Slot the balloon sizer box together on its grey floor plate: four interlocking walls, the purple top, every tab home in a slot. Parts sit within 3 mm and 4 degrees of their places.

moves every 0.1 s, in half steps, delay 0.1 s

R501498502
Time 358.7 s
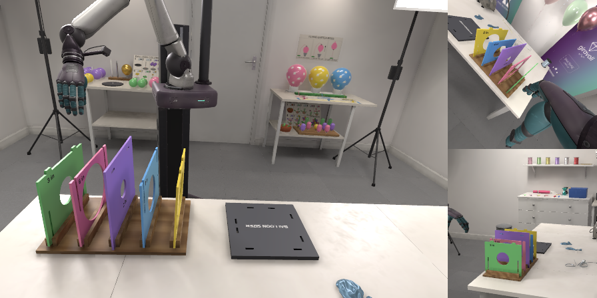C523 R389567467500600500532500405096t515488623i521606624m504606625r487607622l472604602e423460543

B503502500
B511508500
B521516500
B531524500
B540530500
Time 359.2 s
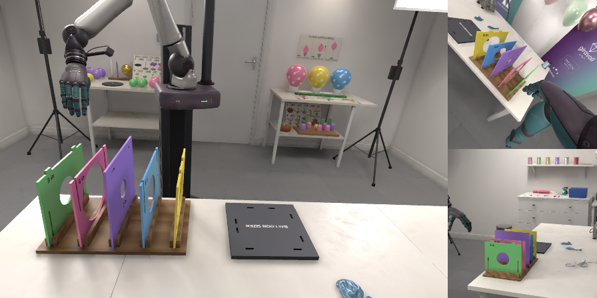C523 R395567464500600500532500405096t515488623i521606624m504606625r487607622l472604602e427460540

B547535500
B551538501
B552539501
R500500500 B550537500
B547535500
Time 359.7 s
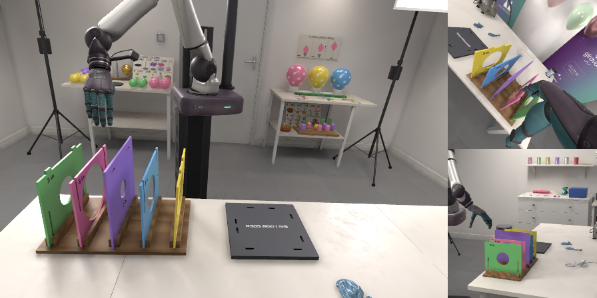C523 R419567447500600500532500405096t515488623i521606624m504606625r487607622l472604602e453460523

B542531500
B534526500
B525519500
B515511500
hold
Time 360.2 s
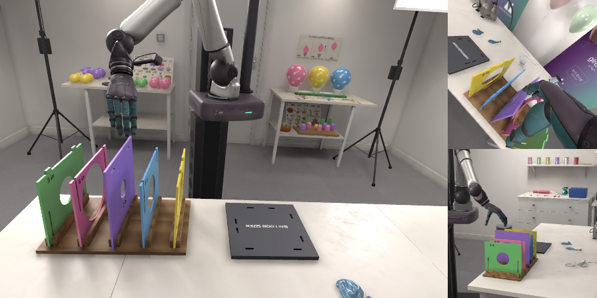C523 R441567432500600500532500405096t515488623i521606624m504606625r487607622l472604602e474460509

hold
hold
hold
hold
hold
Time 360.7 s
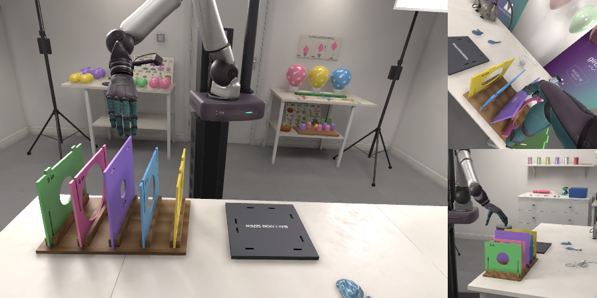C523 R441567432500600500532500405096t515488623i521606624m504606625r487607622l472604602e475460508

hold
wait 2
Ri501500500m501500500r500484501l500495502
Ri502500500r500456492l502471507
Ri502500500m502500500r502438465l506442491
Rr503453448l507442463
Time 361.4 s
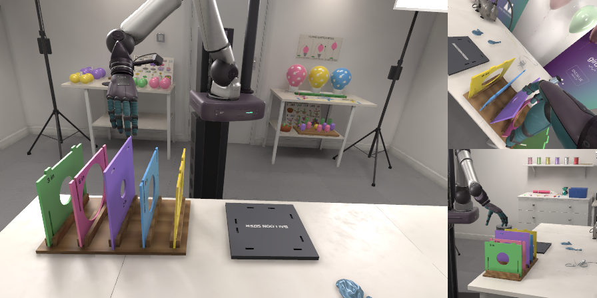C523 R441567432500600500532500405096t515488623i523605624m505606625r487573619l473585608e475460508

Rl505468455
Rr501497481l501493468
Rl500500490
Rt500503501i500496501m500496500r500501495l500501495
R505500497500508500500t500512501i500485501m500488500r500501496
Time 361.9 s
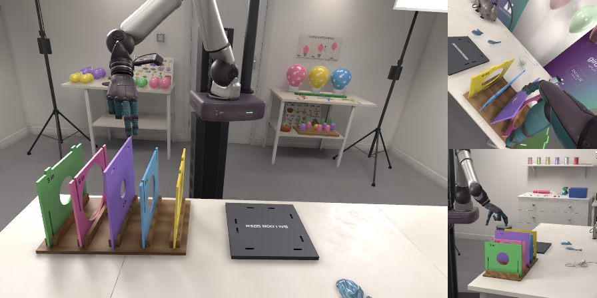C523 R441567432500600500532500405096t515488623i523605624m506606625r490539570l479538562e475460508

R511500491500518500500m500488500
R517500484498530501500t500512500i501489500m500488500
R520500481498538501500t500511500i501489500m500488500
R521500479497544503500t500513500i500488500m500488500
R521498479497546503500t500513500i500489500m500488500
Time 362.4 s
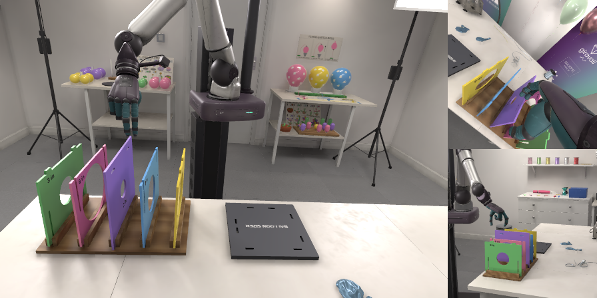C523 R444567429500600499516500401065t515506624i524585626m506587625r490540566l478539560e478459508

R520498481497546503500t500511500i500489500m500488500
R520498481496546501500t500510500i500495500m500490500
R518500482498548501500t500502500i500495500m500495500
R518502482498548501500t500503500m500497500
R518500480497548503500t500500499
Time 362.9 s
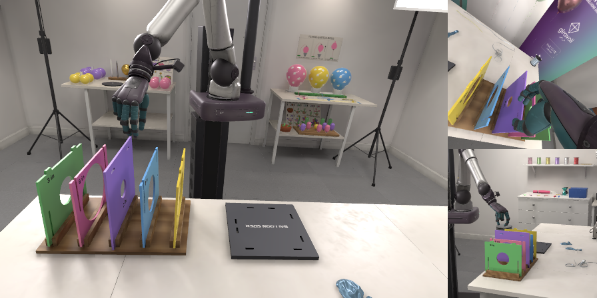C523 R447568425498600498485498401038t515520624i524573626m506572625r490540566l478539560e485457508

R518502482497546503500t500508499i499496499m500495499r500500499l501500499
R518502482497546503500t500501500i500499500m500499500r499500500l501500500
R518502482498546501500i500501500r499500500
R518502482498546501500t500499500r500500501e614520443
R518500482497546503500i500501500m500501500e625532440
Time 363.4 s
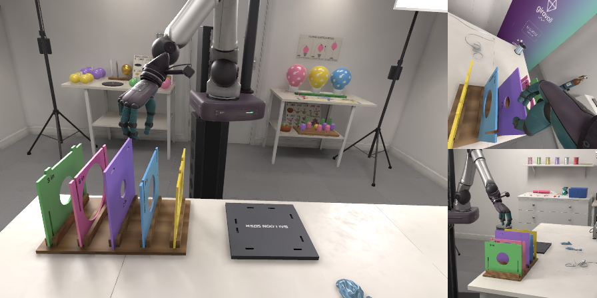C523 R450568421496600498453496412032t515523624i524570625m506570625r490540566l479539559e500457500

R516500482497548503500t500501500e636546437
R516500482497548503500
R516500480497548503500
R516500482497548503500
R516500480497548503500
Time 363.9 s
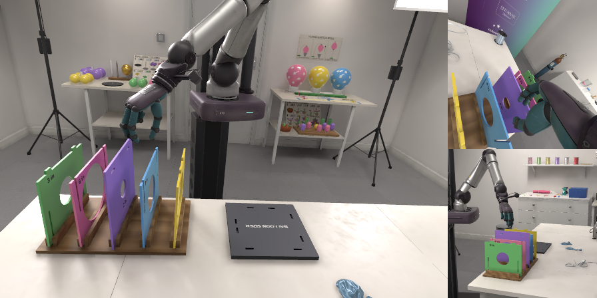C523 R454569416494600498424494435033t515523624i524571625m506571625r490540567l479539560e527467487

R516502482497548503500
R516504480497548503500
R516508480497546503500
R516510480497546503500
R516514480498546501500
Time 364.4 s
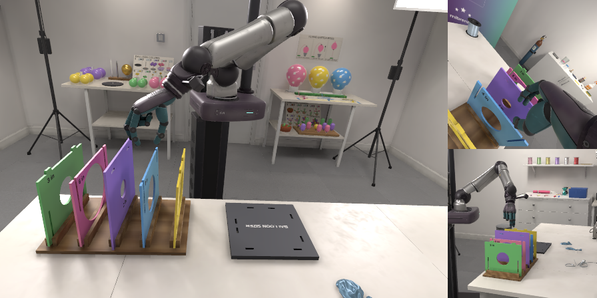C523 R458570412491600498407491464033t515523624i524571625m506571625r490540567l479539560e551488477

R514516481498544501500
R511518484498538501500
R508522488498528501500
R505530489500518500500
R502526492
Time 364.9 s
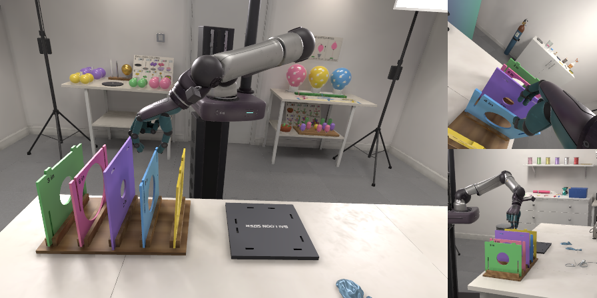C523 R461574408489599499401489491033t515523624i524571625m506571625r490540567l479539560e559507471

R501518496
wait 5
R498498501
R497498503
hold
hold
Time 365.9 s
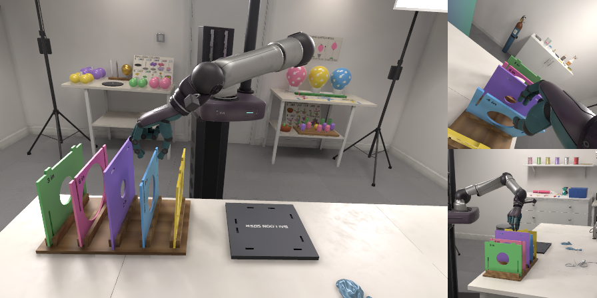C523 R461577407489599500401489494033t515523624i524571625m506571625r490540567l479539560e559510469

hold
R498512501t500504500i500495500m500495500
R496526501498500499500e500520492
R493540502t500504500i500495500m500495500
R493546502t500503500i500495500m500495500
R493540502t500503500i500495500m500495500
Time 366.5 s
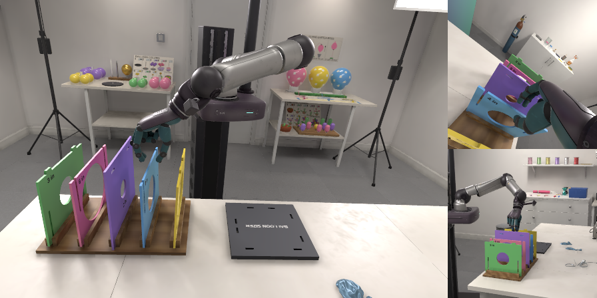C523 R460580407490599499401490494024t515527624i524566625m506566625r490540567l479539560e559512468

R495532503t500503500i500495500m500495500
Rt500504500i500494500m500495500
R498508501i500495500m500495500
Rt500504500i500494500m500495500
Rt500504500i500494500m500495500
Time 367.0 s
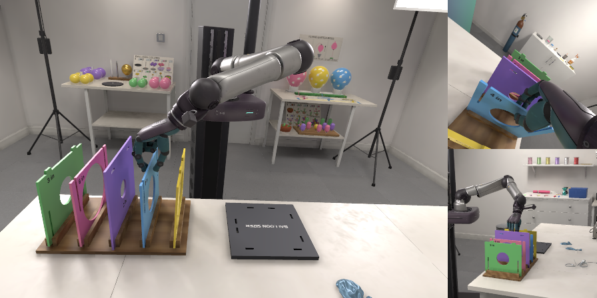C523 R460586407490599499401490494011t515532624i524558626m506558625r490540567l479539560e558515467

Rt500504500i500494500m500495500
Rt499504500m500495499
Rt499500500m500499499
Rt501514495i498492496m500494496r500500498l500500499
Rt503527488i496486493m499489493r500500497l500500497
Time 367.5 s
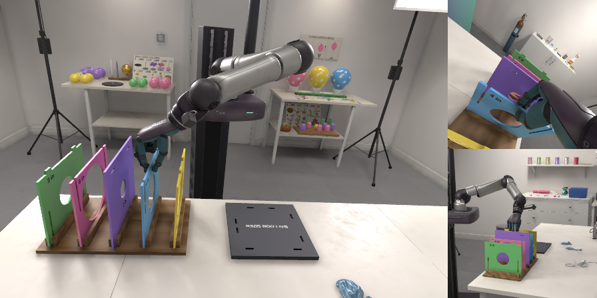C523 R460586407490599499401490494002t515535625i524552626m506552625r490540567l479539560e558515467

Rt505536481i495482491m499484491
Rt505534482r500500497l501500497
Rr500500497
Ri496481491m500484491l501499498
hold
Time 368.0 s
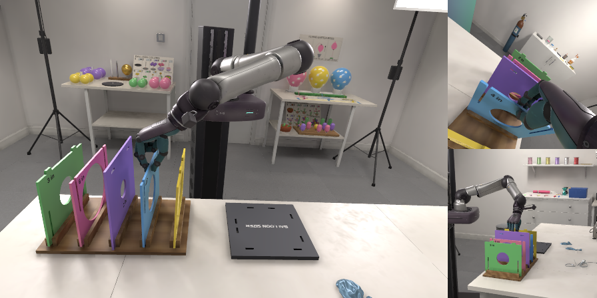C523 R460587407490599499401490494000t515538623i523551626m504552625r490540562l479539556e558515467

Rl501499499
hold
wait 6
R499484502
R499470502
R499448502
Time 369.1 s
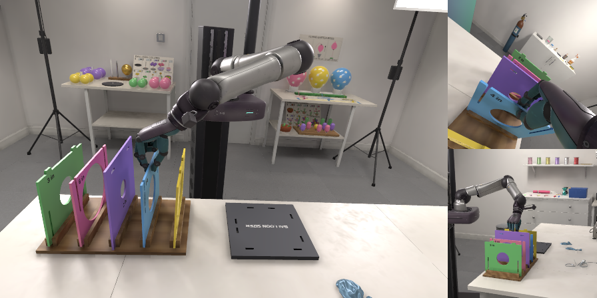C523 R460587407490599499401489494000t515538623i522551626m506551625r490540561l480538554e558515467

R498438501
R498440501
R498454501
R498472501
R499486502
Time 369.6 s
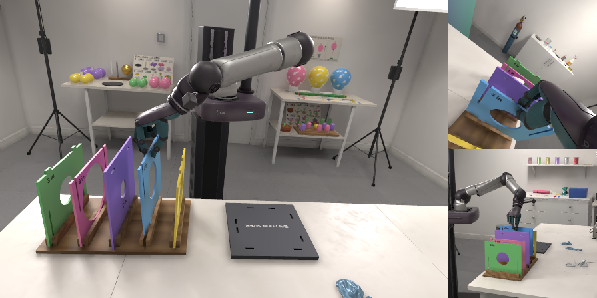C523 R460575407490599499401490494000t515538623i522551626m506551625r490540561l480538554e558509469

hold
hold
hold
R498470501
R498438501
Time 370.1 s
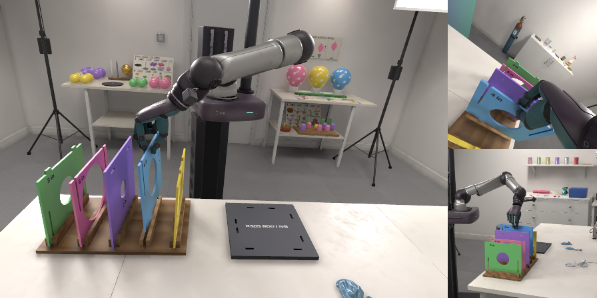C523 R460574407490599499401490494000t515538623i522551626m506551625r490540561l480538554e558508469

R498400499e496462515
R501380502e495456519
R506366502
R513362504
R530364504
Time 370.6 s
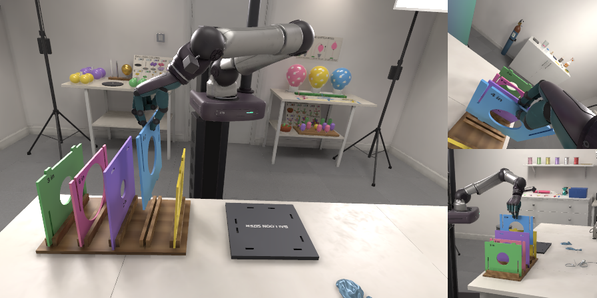C523 R460555407490599499401490494000t515538623i522551626m506551625r490540561l480538554e557501473

R551374504
R580396504499498502500e529480546
R605422505
R623456506
R633484507
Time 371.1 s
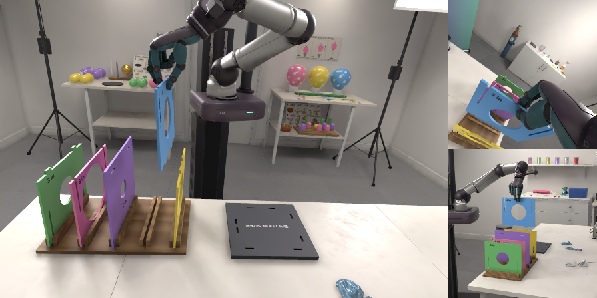C523 R472531408489599498401489493000t515538623i522551626m506551625r490540561l480538554e561494482

R635510507
R635528507502500501500e559540548
R631544506
R625556506499498502500
R619568505
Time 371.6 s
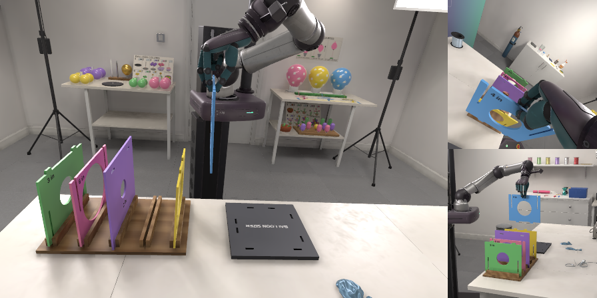C523 R498531409488599498401488493000t515538623i522551626m506551625r490540561l480538554e573499493

R615576506
R610582506
R607586505e536560529
R604590507
R602592506500498500500
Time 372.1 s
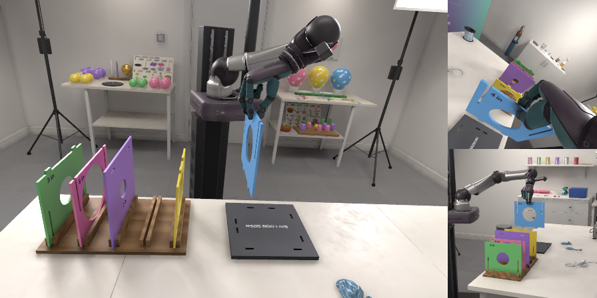C523 R525548409487599498401487492000t515538623i522552626m506551625r490540561l480538554e582510501

R602592506
R605592505
R603592504500500500500
R600590506e513560506
R592582505
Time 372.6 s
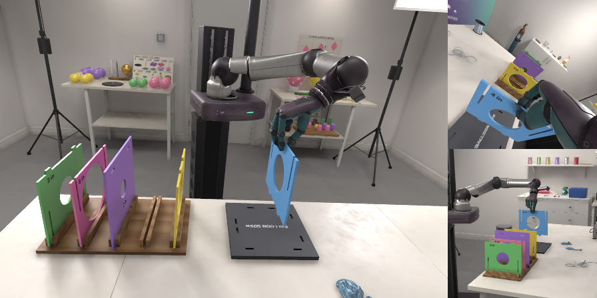C523 R545566410486599498401486491000t515538623i522552626m506551625r490540561l480538554e587522505

R581572506
R565556504
R547542503
R527526501
R512512501
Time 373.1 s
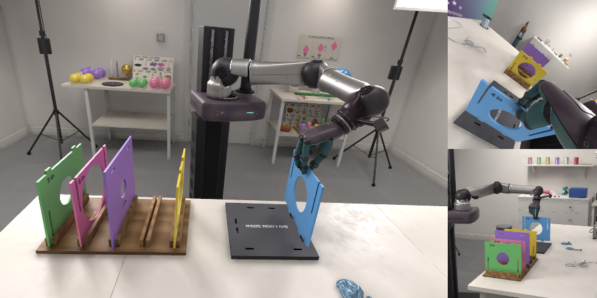C523 R564583411486599498401486491000t515538623i522552626m506551625r490540561l480538554e588531505

hold
hold
hold
R495500503500498500500
R493504502
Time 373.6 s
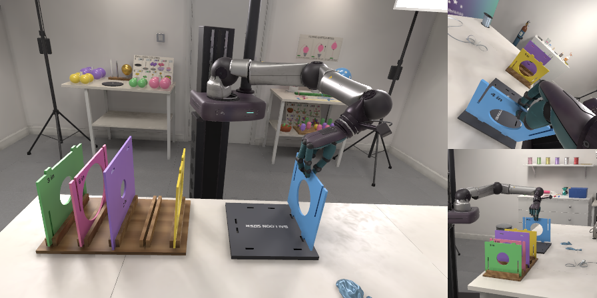C523 R566584411486599498401486491000t515538623i522552626m506551625r490540561l480538554e588532505

R493506502
R496506501
R498508501
R498510501
R498510501
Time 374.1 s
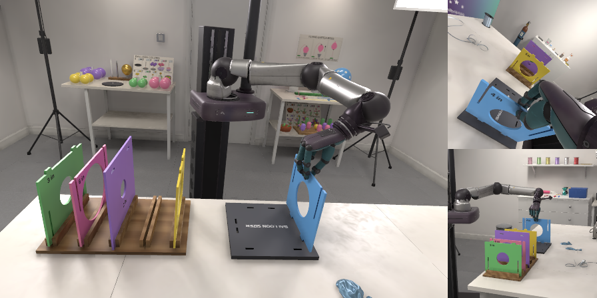C523 R566586411486599498401486491000t515538623i522552626m506551625r490540561l480538554e589532506

R498510501502500501500
R500508500
R500508500
R498504501499500502500
R498502501
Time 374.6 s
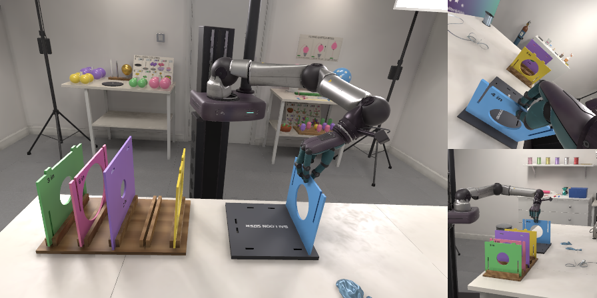C523 R566588411486599498401486490000t515538623i522552626m506551625r490540561l480538554e588533505

hold
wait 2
Rt502517493i498490496m499492496l500499500
Rt501500500i500499500m500499500l500500501
Rt500498500i500502500m500502500l500501500
Rt500497500i500506501m501504500l500501500
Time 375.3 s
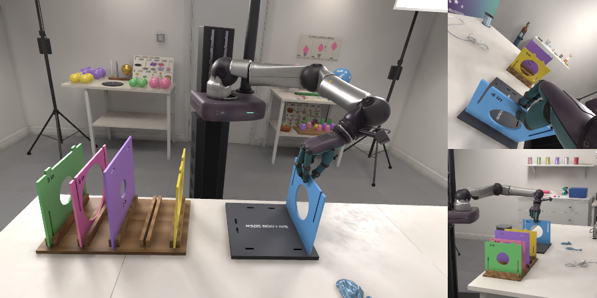C523 R566588411485599498402485490001t515536624i523552626m505552625r490540561l479538555e588534505

Rt500495500i500511501m500509500r500500501l500500501
Rt500494500i500510499m500508500r500500502l500500502
Rt500498501i501504499
Rt500501501i501500499r500500502l500500502
Rr500500502
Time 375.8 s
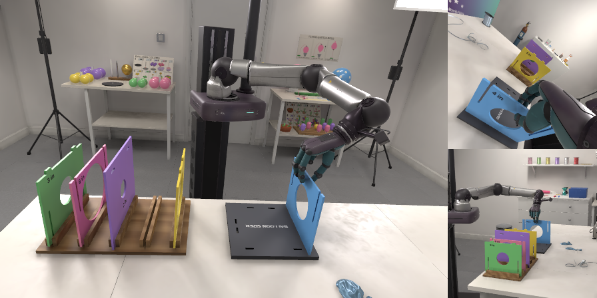C523 R566589411485599498402485490016t515531624i523563626m506561625r490540563l479539557e588534505

Rr500500502l500500502
Rr500500502
hold
Rl500501501
hold
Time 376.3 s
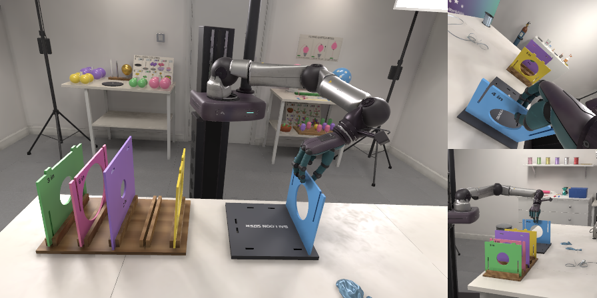C523 R566589411485599498402485490014t515532625i523562626m506562625r490540566l478539559e588534505

hold
hold
R498470501t500495500i500504500m501504500
R493438502t500490500i500509500m501509501e499476504
R481402501e497456503
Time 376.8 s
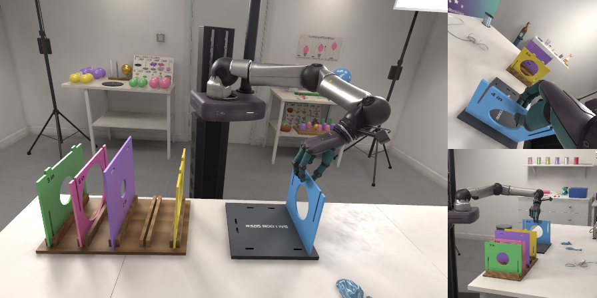C523 R566587411485599498402485490019t515530625i523564626m506564625r490540566l478539559e588534505

R463386500m500505500e494444500
R432390499501500498500e492442500
R403406497e490448497
R378434497501502498500e490460493
R364458497e489468488
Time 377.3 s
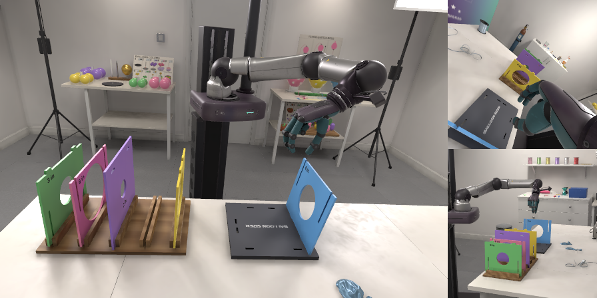C523 R554566410486599498401486490033t515522625i524571626m506571625r490540566l478539559e587523506

R355480496e487476480
R354490496e485480473
R354496496500502500500e481482464
R354498496e478484459
R354500496499502498500e472482451
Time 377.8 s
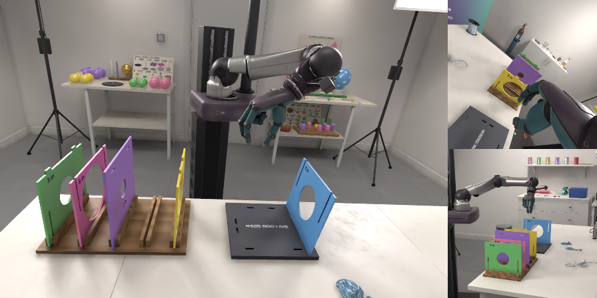C523 R525562409487599499401487491033t515522625i524571626m506571625r490540566l478539559e584517501

R354500496
R354500496
R355500496
R355500496500502500500
R354500496e442480427
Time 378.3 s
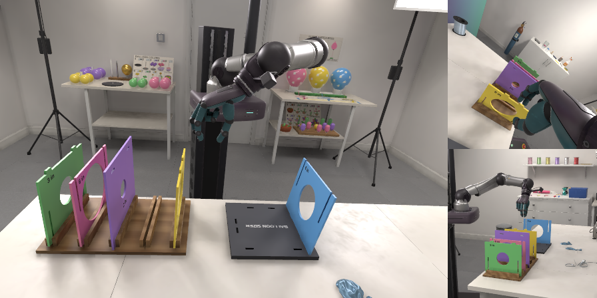C523 R495562408488599499401488492033t515522625i524571626m506571625r490540566l478539559e577512490

R354498496501502498500e436482426
R354500496
R353500498
R354500496498502499500
R354504496
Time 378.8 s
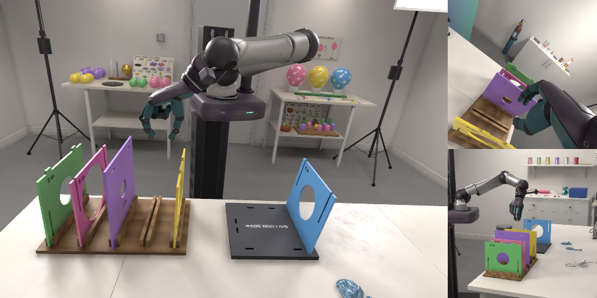C523 R465562407489599500401489493033t515522625i524571626m506571625r490540566l478539559e563507474

R355508496e404490435
R357518497e398498436
R362526496498500499500e398508440
R378540497
R401550499
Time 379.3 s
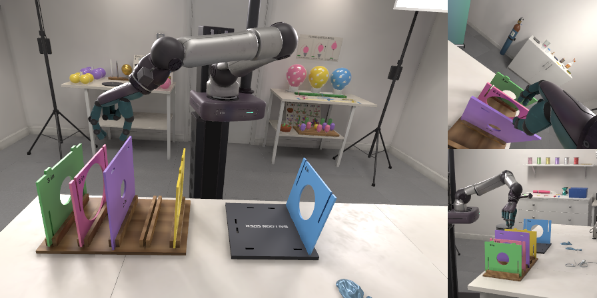C523 R438565405490599500401490494033t515522625i524571626m506571625r490540566l478539559e543505461

R432554499500500500500
R458550501
R479534502
hold
hold
